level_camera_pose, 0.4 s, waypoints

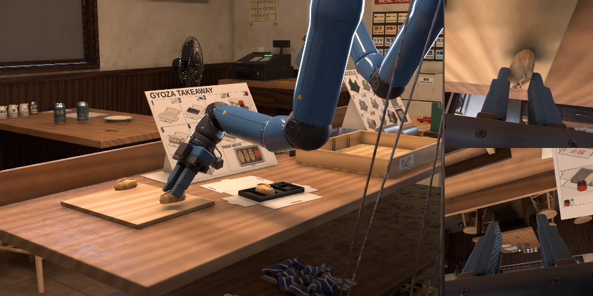R 267 101 2032, -43 77 47, -74 0 -68, 44. L -124 385 1461, -51 77 -39, 61 0 -79, 25. Base. Camera 1241, 0 19 98, 100 1 0
R567525758457577547426500432044 L469596615449577461561500421025 B500500500

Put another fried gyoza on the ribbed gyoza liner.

L477588620441577475540500408024
